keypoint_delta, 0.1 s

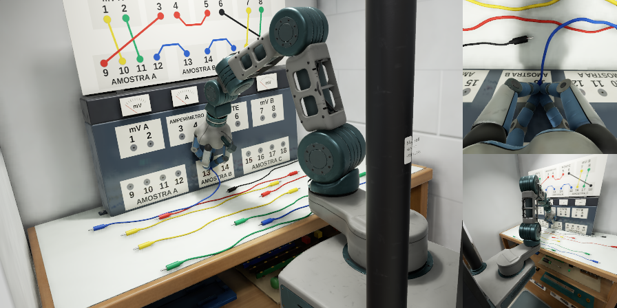R -108 348 1125, -27 87 41, -93 -35 14, 3, tips 0 -13 156, 13 0 157, 0 8 155, -9 0 155. Base. Camera 441, -3 28 96, 99 10 0

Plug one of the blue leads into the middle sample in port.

R500502501489491513498493511t500523486i465500475m500471478r529500478 B500500500
